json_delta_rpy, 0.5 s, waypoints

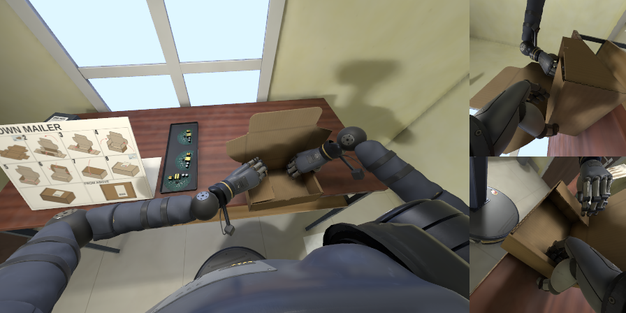R 352 -363 842, 9 -14 -99, 13 98 -13, 47, tips 15 15 124, 21 76 125, 4 78 125, -12 79 122, -27 81 109. L 386 -157 900, 66 -39 -64, 11 90 -43, 60, tips 13 -11 124, 21 -86 126, 4 -87 125, -12 -87 121, -28 -89 109. Base. Head -16 54. Camera 117 -18 1408, 57 -16 -81, -28 -96 0

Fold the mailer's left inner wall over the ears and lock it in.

{"right": {"position": {"x": -3.1, "y": 0.3, "z": -14.8}, "rotation": {"roll": -1.1, "pitch": 0.6, "yaw": 0.3}, "grip": 0.62, "thumb": {"thumb_x": 0.1, "thumb_y": 0.1, "thumb_z": 0.0}, "index": {"index_x": 4.1, "index_y": 23.6, "index_z": -0.7}, "middle": {"middle_x": 0.0, "middle_y": -0.4, "middle_z": 0.2}, "ring": {"ring_x": 0.0, "ring_y": -0.1, "ring_z": -0.2}, "little": {"little_x": -0.1, "little_y": -0.5, "little_z": 0.0}}, "left": {"position": {"x": 0.9, "y": -2.9, "z": -24.9}, "rotation": {"roll": 13.9, "pitch": 6.3, "yaw": -1.8}, "grip": 0.55, "thumb": {"thumb_x": 2.2, "thumb_y": -7.6, "thumb_z": -0.1}, "index": {"index_x": -0.2, "index_y": 3.0, "index_z": 0.1}, "middle": {"middle_x": 0.0, "middle_y": 0.3, "middle_z": 0.0}, "ring": {"ring_x": 0.0, "ring_y": 3.8, "ring_z": 0.0}, "little": {"little_x": -0.1, "little_y": 2.7, "little_z": -0.3}}, "base": {"forward": 0.1, "left": 0.0, "turn_left": 0.0}}
